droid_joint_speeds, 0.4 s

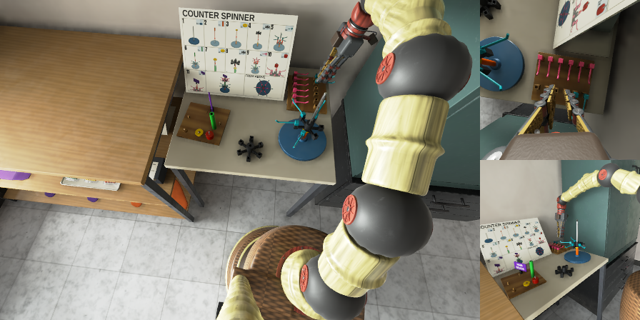R joints 0 30 23 56 11 74 -112, 739 52 115, -7 19 -98, 95 31 0, 20. Torso joints 5. Base. Camera 38 206 734, 41 10 -91, 24 -97 0

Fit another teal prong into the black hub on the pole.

[0.01, 0.31, -0.11, -0.26, 0.03, 0.00, 0.42, 0.85, 0.000, 0.000, 0.000, 0.000]
